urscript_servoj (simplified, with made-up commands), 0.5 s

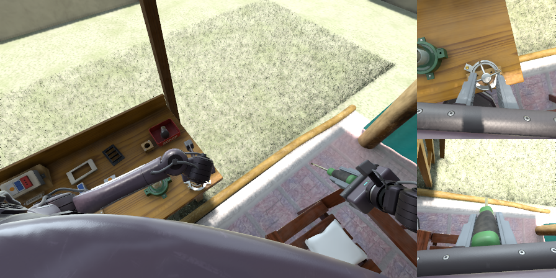R joints 93 107 -122 135 -26 -21 -141, 404 -316 312, 61 18 -77, 71 -55 44, 29. L joints 11 30 -49 104 -41 -82 -59, 404 119 142, 34 18 -92, 48 -88 0, 31. Torso joints 923. Base. Head 11 57. Camera 122 12 840, 53 11 -84, 20 -98 0
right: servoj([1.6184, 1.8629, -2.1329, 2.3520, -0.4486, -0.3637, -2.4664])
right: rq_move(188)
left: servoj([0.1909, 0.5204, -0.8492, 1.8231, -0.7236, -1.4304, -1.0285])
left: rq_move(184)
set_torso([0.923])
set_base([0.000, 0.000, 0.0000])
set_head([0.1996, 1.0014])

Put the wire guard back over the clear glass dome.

right: servoj([1.6180, 1.8656, -2.1326, 2.3529, -0.4478, -0.3625, -2.4684])
right: rq_move(255)
left: servoj([0.2388, 0.5421, -0.9155, 1.7754, -0.6858, -1.3778, -1.0154])
set_base([0.000, 0.000, -0.0002])
